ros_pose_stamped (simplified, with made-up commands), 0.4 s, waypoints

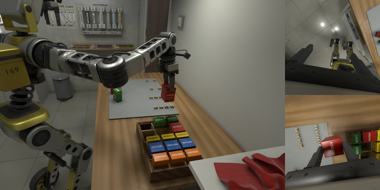R 357 -587 199, 13 -11 -99, -65 -76 0, 56. L 325 240 411, 0 0 -100, 0 -100 0, 110. Base. Camera -294 -850 507, 75 47 -47, 55 -83 4
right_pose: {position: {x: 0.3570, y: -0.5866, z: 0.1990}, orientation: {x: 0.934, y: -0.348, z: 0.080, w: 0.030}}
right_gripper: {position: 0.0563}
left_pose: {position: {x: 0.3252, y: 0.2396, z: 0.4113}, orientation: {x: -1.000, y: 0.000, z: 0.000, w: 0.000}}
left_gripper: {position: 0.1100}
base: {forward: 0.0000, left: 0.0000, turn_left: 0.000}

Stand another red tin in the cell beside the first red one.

right_pose: {position: {x: 0.2020, y: -0.6515, z: 0.1879}, orientation: {x: 0.923, y: -0.375, z: 0.082, w: 0.033}}
right_gripper: {position: 0.0462}
left_pose: {position: {x: 0.3249, y: 0.2399, z: 0.4115}, orientation: {x: -1.000, y: 0.000, z: -0.001, w: 0.000}}
base: {forward: 0.0001, left: 0.0001, turn_left: 0.000}
